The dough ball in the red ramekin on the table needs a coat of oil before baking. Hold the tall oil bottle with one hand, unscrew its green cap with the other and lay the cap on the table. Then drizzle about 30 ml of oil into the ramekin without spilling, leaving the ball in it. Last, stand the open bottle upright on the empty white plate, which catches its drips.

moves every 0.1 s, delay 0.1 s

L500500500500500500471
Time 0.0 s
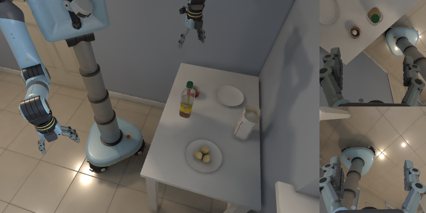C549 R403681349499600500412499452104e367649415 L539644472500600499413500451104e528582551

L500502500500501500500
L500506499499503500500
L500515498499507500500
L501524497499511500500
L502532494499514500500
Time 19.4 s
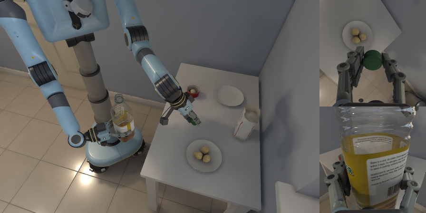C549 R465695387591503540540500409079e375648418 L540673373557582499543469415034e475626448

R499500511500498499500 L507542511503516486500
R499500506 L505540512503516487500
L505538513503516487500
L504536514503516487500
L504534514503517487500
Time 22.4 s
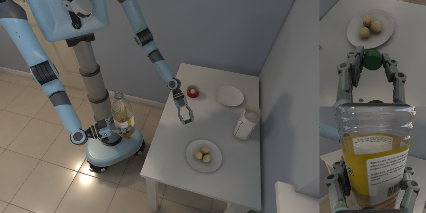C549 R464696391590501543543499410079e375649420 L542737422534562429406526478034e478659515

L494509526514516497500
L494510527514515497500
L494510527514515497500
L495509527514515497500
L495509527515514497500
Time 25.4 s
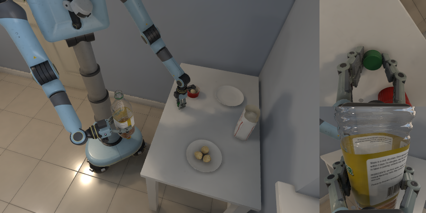C549 R464695391590501543543499410079e375649420 L536763473500600500454500589034e487655510

L499506500
L500505500
L500499500500500501500
L500499500500500501500
hold
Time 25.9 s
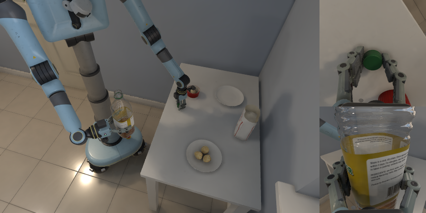C549 R464695391590501543543499410079e375649420 L536765473499600500454500589034e488654508

hold
L499499501
hold
L500500501500501499525
hold
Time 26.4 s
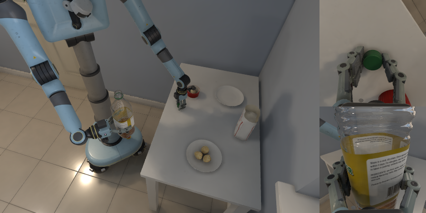C549 R464695391590501543543499410079e375649420 L536765473499600500454499589034e488655509

hold
hold
hold
hold
hold
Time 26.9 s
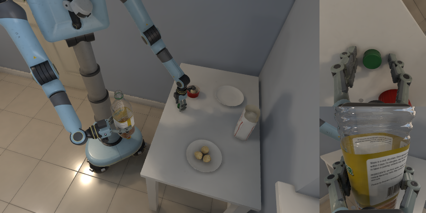C549 R464696391590501543543499410079e375649420 L536765473500600500455500589060e488655509

hold
L500495500
L500488499
L498478498499499501500
L494470494498499503540
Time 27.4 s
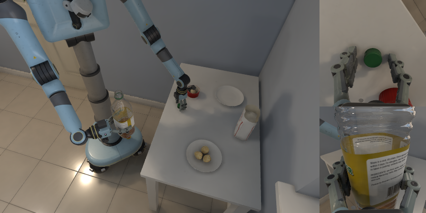C549 R464696391590501543543499410079e375649420 L536762473500600500455500589060e486656514

L488466486496498506540
L481465477494498510540
L475466469491497514532
L470466464490497516500
L468466462489497517500
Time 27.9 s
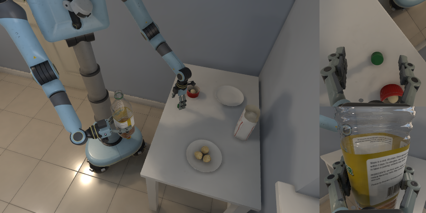C549 R464695391590501543543499410079e375649420 L528745462486598490451502587104e486656522

L467465461489497517500
L468464462488497517500
L468464462488497517500
L468464463489497518500
L467463462489497518500
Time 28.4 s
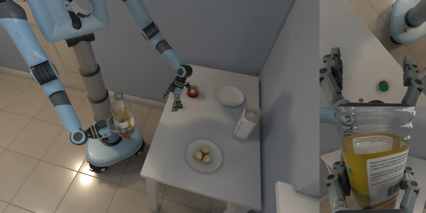C549 R464695391590501543543499410079e375649420 L512728444461587470447505584104e486656521

L468462463488497517500
L468462464488497517500
L468461465489497517500
L468460464489497517500
L468460465489497517500
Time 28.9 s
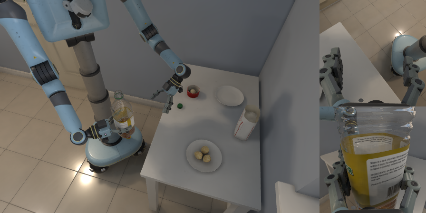C549 R464695391590501543543499410079e375649420 L496709426441566453441505581104e483657516

L469460466489497517500
L469460466489497517500
L470460467489497517500
L472463470489497516500
L475466474490498514500
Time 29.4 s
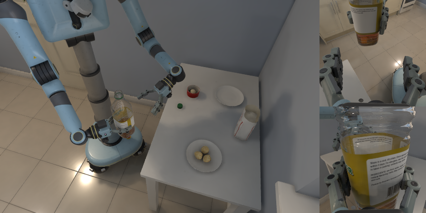C549 R464695391590501543543499410079e375649420 L481689409429537440437502577104e477659509

L482474480493498510500
L488483487496499507500
L494492495
L498497499499500501500
hold
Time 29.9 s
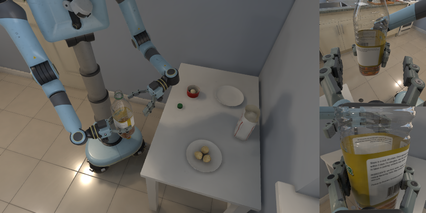C549 R464696391590501543543499410079e375649420 L474679401426522437435500576104e474660505

hold
hold
hold
L496500497
L492499493
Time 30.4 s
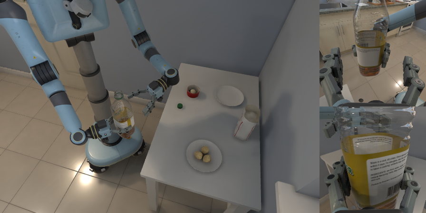C549 R464696391590501543543499410079e375649420 L474679401426522436435501576104e473660505

L484499486
L478499481
L473499477500500501500
L473498477
L477498481
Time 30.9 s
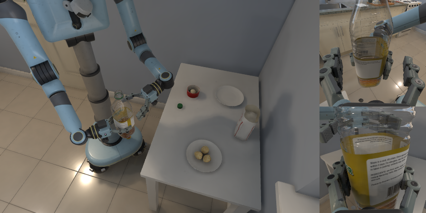C549 R464696391590501543543499410079e375649420 L465679392426521436435500576104e465660497

L482499486
L488499491
L493499495
L497499498
hold
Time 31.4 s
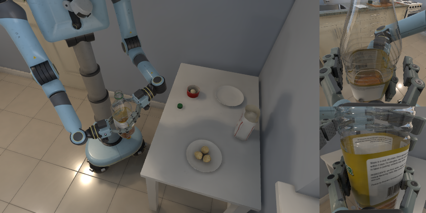C549 R464696391590501543543499410079e375649420 L458679386426521436435500576104e461660493

hold
L500499500500500500468
hold
hold
hold
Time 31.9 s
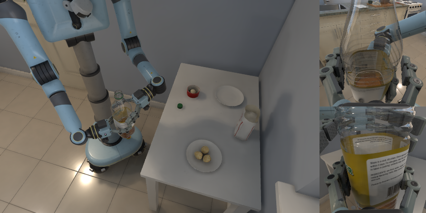C549 R464695391590501543543499410079e375649420 L458679386426521436435500576087e461660493

hold
L498500502
hold
hold
L498500502500501500490
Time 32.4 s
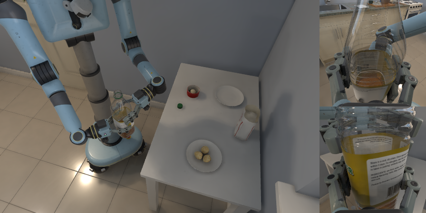C549 R464696391590501543543498410079e375650420 L458679386426521436435500576075e461660493

hold
hold
L499500502500500500500
hold
hold
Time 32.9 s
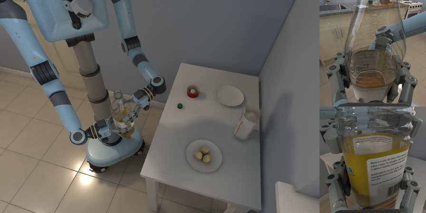C549 R464696391590501543543498410079e375650420 L458679386426521436435500576075e461660493

R500500500500500500500
hold
R500499500
hold
R500500500500500500500
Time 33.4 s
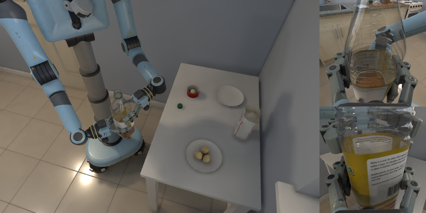C549 R464696392590501543543498410079e375650420 L458679386426521436435501576075e461660493

hold
hold
R500499500
R500499500500500500520
hold
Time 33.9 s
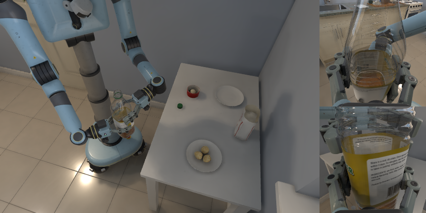C549 R464696392590501543543498410079e375649420 L458679386426521436435501576075e461660493

hold
hold
R499500501
hold
hold
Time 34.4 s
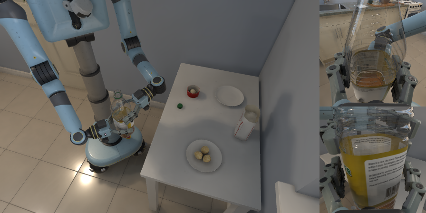C549 R464696391590501543543498410103e375649420 L458679386426521436435500576075e461660493

R499499499
R498499497501500501500
R494498495
R489499494
R484499494 L501500504500499501500
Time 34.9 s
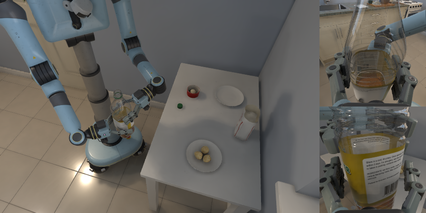C549 R462695390590501543543499410104e373650420 L458679386426521436435500576075e461660493

R482499493 L505501509500497502500
R481500492 L512503518500494504500
R481500492 L519505528500491507500
R481499492500500500500 L525508538500489509500
R481498492 L529509544500487511500
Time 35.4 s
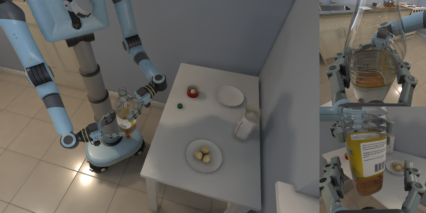C549 R452695385590501543543499410104e367652419 L465682397432515428427494568075e463662507

R484498494 L530508547501486511500
R488499496 L530508547501486511500
R494499498499499500500 L530507547502486511500
R498499499 L530507547502485512500
R500498500 L530507547503484512500
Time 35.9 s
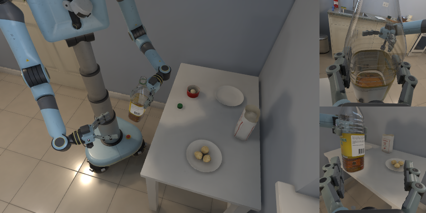C549 R447695383590502543543498410104e364652418 L478685418448506415416480550075e468659535

R500499501 L530507548503484511500
L530507548503485511500
L530506548503485511500
L530506547504484511500
L529505547505484511500
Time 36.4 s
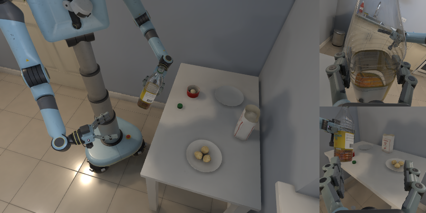C549 R448695383590502544544498410104e364652418 L494689442471503404412461525075e473648559

L528506546505484511500
L528505546505484511500
L529505545506484511500
L529505545506485511500
L528505545506485511500
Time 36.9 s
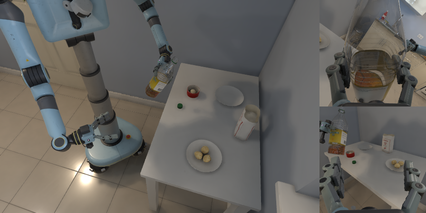C549 R448695383590502544544498410104e364652418 L508692465496511401418444497075e479632575

L527505544506484511500
L525505541506485511500
L523505538506486510500
L519503530504489507500
L513502521503492505500
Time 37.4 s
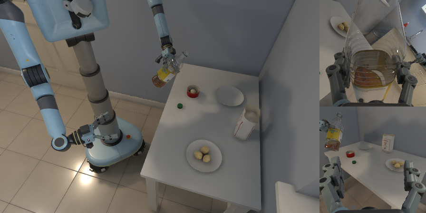C549 R448695383590502544544498410104e364652418 L520695486517523404433432472075e486617583

L507500511501495503500
hold
L500499501
hold
hold
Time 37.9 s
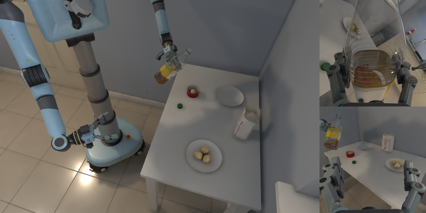C549 R448695383590502544544498410104e364652418 L523696490522525406437430467075e487615583

L500500500
R500504500e500504500 L500503500e501503500
R500510500e500511500 L500509500e501509500
R500518500e499519501 L499516500e502516500
R500523500e500522500 L499523500e499523500
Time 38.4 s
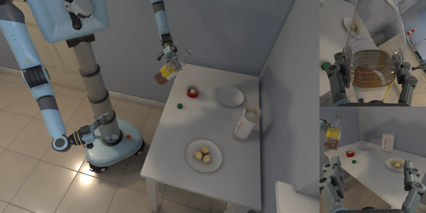C549 R448697383590502544544498410104e364656418 L523698490522525406437430467075e487619583

R499529500e502521496 L500528500e496530499
R499528500e502520496 L500528500e496529499
R500524500e501522498 L500524500e499524499
R500521500e500523501 L499521500e502520500
R500521500e499523501 L499521500e502520500
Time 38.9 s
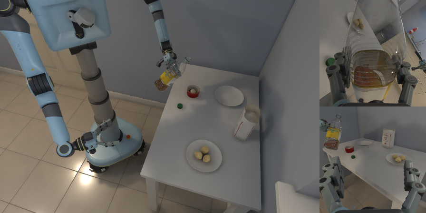C549 R448711383590502544544498410104e365667417 L523712490522525406437430467075e485633583

R499523500e500523500 L500522500e501522500
R499522500e500523500 L500522500e501522500
R500522500e500523500 L500521500e501521500
R500522500e500523500 L499522501e501521500
R500522500e500524501 L499521501e502521500
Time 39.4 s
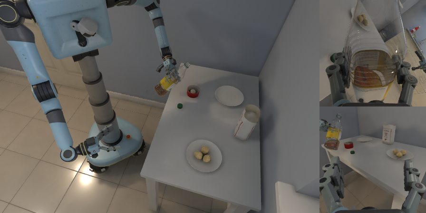C549 R448722383590502544544498410104e365678417 L523723490522525406437430467075e485644583

R500520500e498525503 L499520500e503519500
R499516500e496527506 L500515500e508513501
R499509500e497518505 L500508500e506507501
hold
R500499500
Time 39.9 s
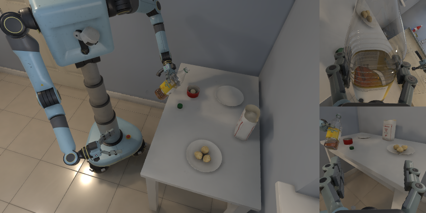C549 R448730383590502544544498410104e364688419 L523731490522525406437430467075e487650583

hold
R500500500
hold
hold
L500500500499500502500
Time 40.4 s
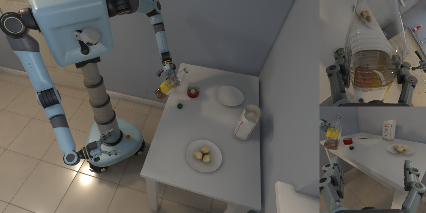C549 R448730383590502544544498410104e364688418 L523731490522525406437430467075e487650583

L501501501499500505500
L502503501498500509500
L502505501497500512500
L503506501496500514500
L503507502495500515500
